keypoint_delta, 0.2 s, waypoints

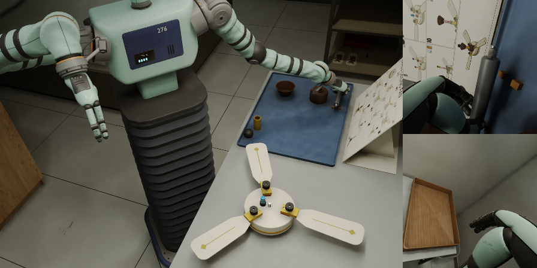R -279 527 639, 0 100 0, 38 0 -93, 81, tips 13 -10 103, 18 89 104, 3 90 105. L 526 1083 1398, 23 82 53, -92 0 40, 15, tips 13 -24 104, 18 -52 106, 3 -51 105. Base. Camera 1938, -6 67 74, 100 10 0

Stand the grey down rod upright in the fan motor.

R500500500500500500500500500 L500490500514501494488501506t502479492i499516494m500507496 B500500500
